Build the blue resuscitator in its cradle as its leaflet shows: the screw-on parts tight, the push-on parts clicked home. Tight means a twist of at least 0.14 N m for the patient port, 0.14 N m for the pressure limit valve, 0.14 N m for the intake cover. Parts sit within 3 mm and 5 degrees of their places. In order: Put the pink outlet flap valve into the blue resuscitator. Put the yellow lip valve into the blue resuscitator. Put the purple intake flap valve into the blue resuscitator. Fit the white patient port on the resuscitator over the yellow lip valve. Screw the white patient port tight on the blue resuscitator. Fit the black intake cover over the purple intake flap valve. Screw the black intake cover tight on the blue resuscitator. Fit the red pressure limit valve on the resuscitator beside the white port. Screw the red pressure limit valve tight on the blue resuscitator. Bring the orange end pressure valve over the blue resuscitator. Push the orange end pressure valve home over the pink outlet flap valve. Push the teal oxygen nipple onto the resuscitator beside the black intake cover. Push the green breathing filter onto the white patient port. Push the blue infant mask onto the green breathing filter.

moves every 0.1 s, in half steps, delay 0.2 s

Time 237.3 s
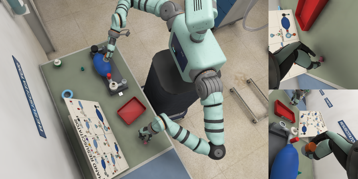C567 R484738400466591478491474404029t514518604i520559605m506559605e515727499 L541777290513581442593470479013t512479605i513443606m505463562e620737274

L502500507474466525500
L502500507477470524500
L502500507480476520500
L502500505483480517500
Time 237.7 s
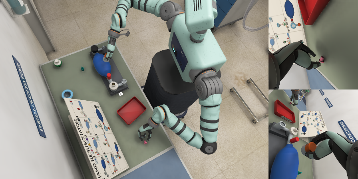C567 R484738400466591478491474404029t514518604i520559605m506559605e515727499 L541777291515572432599485506013t512479605i513443606m505463562e618748280

L501500503489486513500
L501500503492490510500
L501498503494494506500
L502498501
